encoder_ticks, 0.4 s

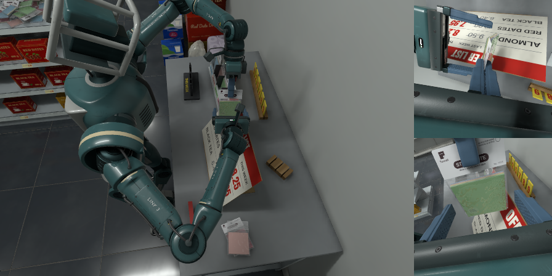R joints 71 56 -72 119 -64 35 -36, 426 -36 312, 15 91 -37, 99 -16 0, 98. L joints 119 24 -100 91 -50 74 54, 431 -4 375, -7 -37 -93, 15 92 -37, 1. Torso joints 483. Base. Camera 259 -604 993, 8 56 -82, 99 -14 0
2860,2688,1234,3400,1317,2450,1636,98,3405,2322,912,3088,1475,2894,2667,1,483,0,0,2048

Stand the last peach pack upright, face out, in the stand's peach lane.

2858,2707,1245,3406,1333,2465,1626,98,3405,2325,913,3090,1475,2895,2664,0,483,0,0,2048
